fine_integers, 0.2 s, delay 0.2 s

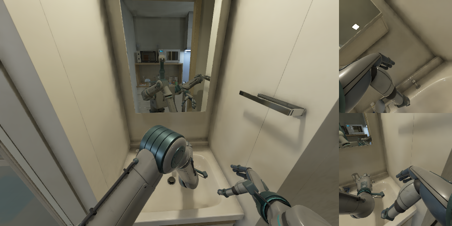R 461 -22 272, 29 64 -71, 95 -29 12, 93, tips 15 -10 122, 21 103 119, 4 105 123, -13 105 119, -28 101 98. L 679 193 117, 70 30 -65, -60 -26 -76, 93, tips 15 10 122, 21 -104 119, 4 -105 123, -12 -106 120, -28 -102 98. Camera 132 42 651, 81 42 -42, 46 -89 0
46142,-2179,27196,-20724,-16035,-9435,9310,1482,-972,12204,2128,10338,11906,393,10506,12291,-1256,10536,11947,-2838,10149,9843,67944,19317,11708,-19685,12943,-5915,9310,1465,1001,12209,2088,-10378,11890,395,-10503,12304,-1218,-10582,11953,-2839,-10161,9836

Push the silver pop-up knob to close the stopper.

46146,-2182,27158,-20739,-16031,-9429,9310,1481,-970,12204,2128,10337,11907,393,10506,12291,-1256,10535,11947,-2838,10148,9843,64751,18053,13654,-19252,13440,-6236,9310,1474,990,12212,2081,-10369,11904,388,-10525,12300,-1225,-10585,11975,-2871,-10205,9816
